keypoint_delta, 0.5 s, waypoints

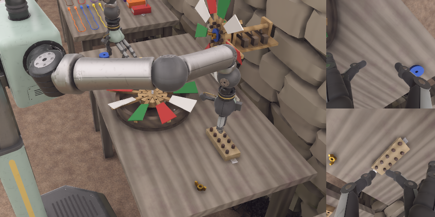R 227 905 1003, 3 100 6, 37 -7 93, 22, tips 0 -20 145, 23 102 129, 0 19 146, -23 100 132. L -231 953 1593, 2 100 -2, -83 3 56, 67, tips 0 43 145, 23 -103 129, 0 -42 147, -23 -102 129. Base. Camera 1049, 0 63 77, 100 -1 0

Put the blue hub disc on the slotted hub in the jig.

R500500501497500495501500503t500500500i500499500m500500500r500504497 L415546633520498533467502472t500500500i500500500m500500500r500500500 B500500500
